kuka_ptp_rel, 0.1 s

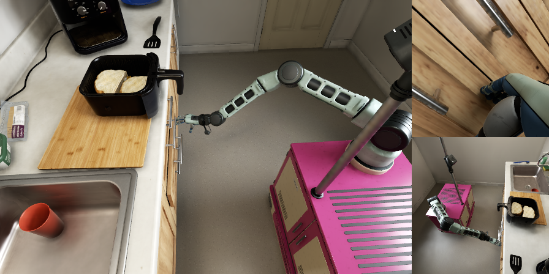R joints -43 80 44 73 -11 -29 -39, 584 796 533, 12 56 -82, 17 80 58, 81, tips 13 -11 103, 18 90 104, 4 90 105, -10 90 102, -24 87 86. Camera -300 716 1543, 62 -3 -78, -6 -100 -1

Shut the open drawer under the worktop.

PTP_REL {A1 -0.72, A2 0.38, A3 -0.07, A4 -1.60, A5 0.16, A6 0.84, A7 0.07}
